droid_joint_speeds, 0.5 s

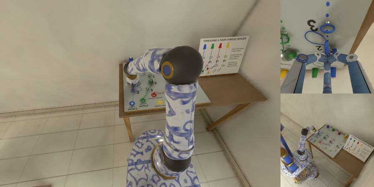R joints -2 21 22 111 -45 30 4, 574 128 829, 48 -6 -87, 55 80 25, 0, tips 0 -7 133, 7 4 133, -6 4 133. Torso joints 368. Base. Head -6 51. Camera 15 143 1386, 62 -7 -78, -11 -99 0

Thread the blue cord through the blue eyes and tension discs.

[-0.04, 0.02, -0.01, -0.03, 0.05, 0.10, 0.08, 1.00, 0.000, 0.000, 0.000, 0.000, 0.000, 0.000, 0.000, 0.000, 0.000, 0.000, 0.000, 0.000, 0.000, 0.00, 0.00]
